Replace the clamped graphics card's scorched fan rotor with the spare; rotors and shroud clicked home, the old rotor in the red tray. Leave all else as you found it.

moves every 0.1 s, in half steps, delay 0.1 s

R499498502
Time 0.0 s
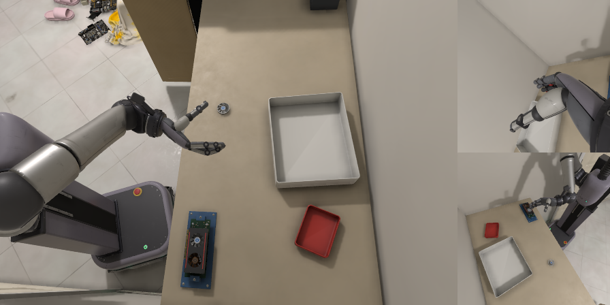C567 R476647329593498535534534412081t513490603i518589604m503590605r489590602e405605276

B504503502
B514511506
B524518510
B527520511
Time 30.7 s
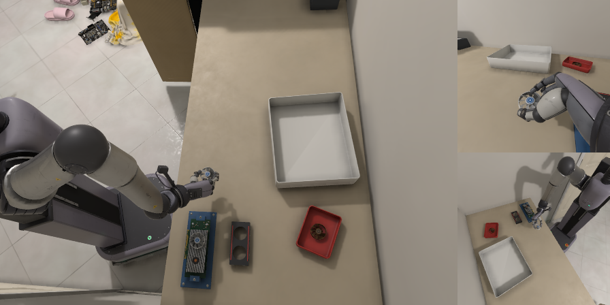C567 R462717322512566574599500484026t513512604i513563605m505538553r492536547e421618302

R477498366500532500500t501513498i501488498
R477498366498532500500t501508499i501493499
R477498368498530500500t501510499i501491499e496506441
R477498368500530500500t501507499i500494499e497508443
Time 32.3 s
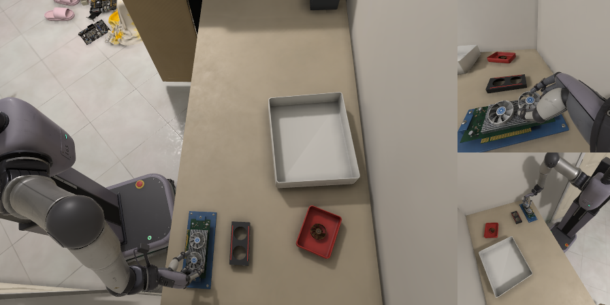C567 R454721262544567560580500441027t513512604i513564605m505538555r492535548e421625272

R499522502
R500520502
R499512502
R499506502
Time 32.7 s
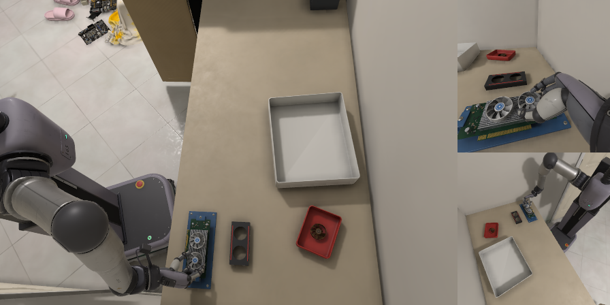C567 R454725262544567560581500441027t513511604i513563605m505538555r492535548e422628270

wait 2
Rt499507500i500492499
Rt499509500i500491499m500500499
Rt500511499i501489498r500501499
Rt500512499i501488498
Rt500513498i501486497m500500499
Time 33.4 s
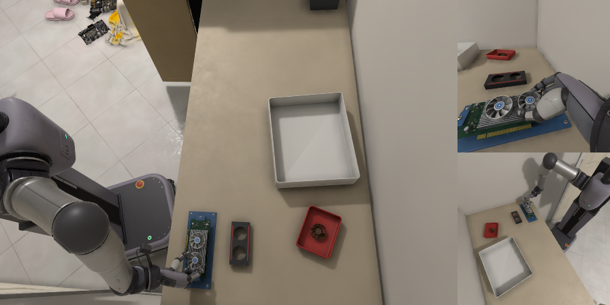C567 R454725262544567560580500441026t513512605i513563605m505538554r492536547e422629270

Rt500515498i501485497
Rt500508499i501493499
R500502500t500499500i501500500m500500501
Rt500498500i500502500
Rt500497500i500503500
R499498502t500497500i500504500
R499496502t499493500i500509500m500499502r500499502
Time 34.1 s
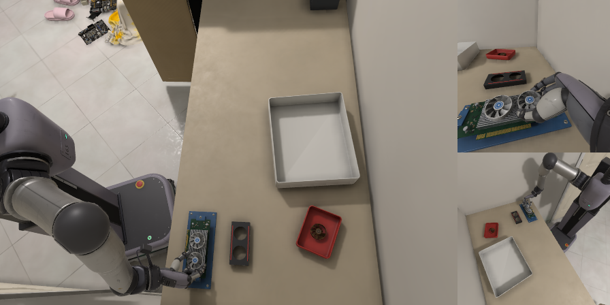C567 R454726262544567560580500441030t514509605i513565605m505538554r492536547e422629270

R499494502t499488499i500512500m500499504r500498505
R500494502t499492500m500499506r500498506
R500484502498498500500t499497500m500500505
R498470500495498503500m500500504r500500503
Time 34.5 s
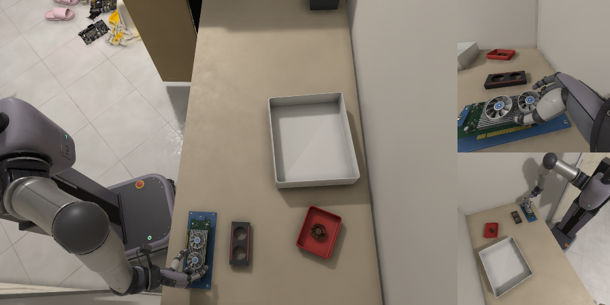C567 R454725262544567560580500441045t513500604i513577605m505536558r492534552e422628270

R498462500489494507500r500500502
R496464501482488512500t500501500
R498470500477484516500
R498476500473482517500
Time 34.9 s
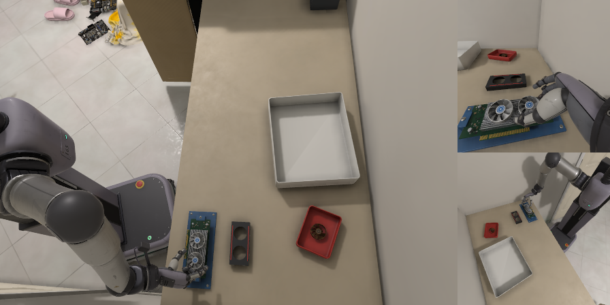C567 R454720262540571558582500443045t512500605i513578605m505536562r492534555e421623275

R499482502477484514500
R499488502
hold
R498498500
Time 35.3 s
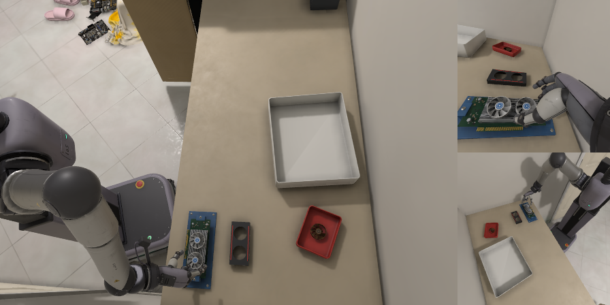C567 R453717261528581551587500451045t513500604i513578605m505536562r492534555e421619284

hold
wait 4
R500500502
hold
hold
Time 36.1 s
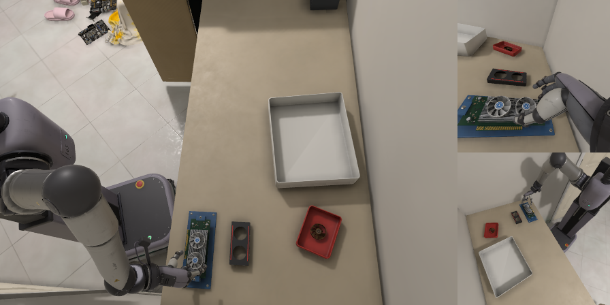C567 R453718261528582550587500452045t513500604i513578605m505536562r492534555e421619284

hold
R499498502
Rt510507501i500507498m500500505r500500502
Rt535526497i503521493m499509526r500499513
Rt547547483i506529487m498545543r497521540
Rt535563468i508531481m499581524r494564539
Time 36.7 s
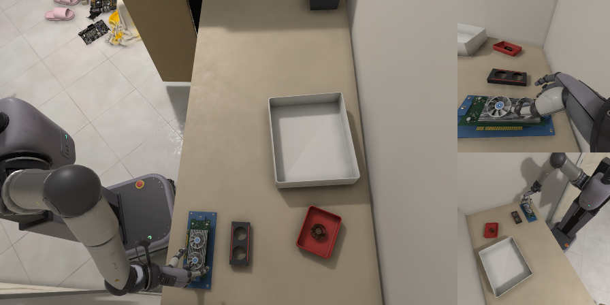C567 R453718261528582550587500452039t537515605i515592601m504539581r492533564e421619284

Rt500564460m500581495r494582514
Rt485543472r497566485
Rt487519488i502504496m500510493r500524488
Rt495502500i498493507r500505495
